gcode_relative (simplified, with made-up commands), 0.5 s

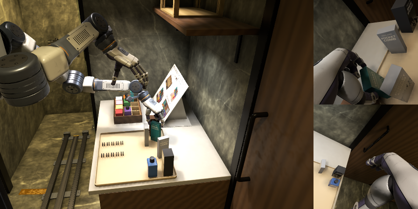R 587 91 447, 0 0 -100, 100 0 0, 96, tips 15 -12 123, 21 106 124, 4 106 125, -13 107 122, -28 104 102. L 669 346 112, 10 -4 -99, -91 40 -11, 40, tips 15 -9 124, 15 -84 125, 6 -44 74, -10 -41 66, -21 -39 60. Base. Camera 743 -685 772, -6 88 -47, 100 8 1

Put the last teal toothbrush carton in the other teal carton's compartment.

T2 G91 G1 X0.0 Y0.0 Z0.0 A0.0 B0.0 C0.0 S18.0
T2 M100 (thumb) -0.4 -10.0 -0.3
T2 M100 (index) -0.1 11.5 -0.3
T2 M100 (middle) 0.0 -0.2 -1.5
T2 M100 (ring) 0.0 0.0 -1.3
T2 M100 (little) -0.4 0.1 -1.5
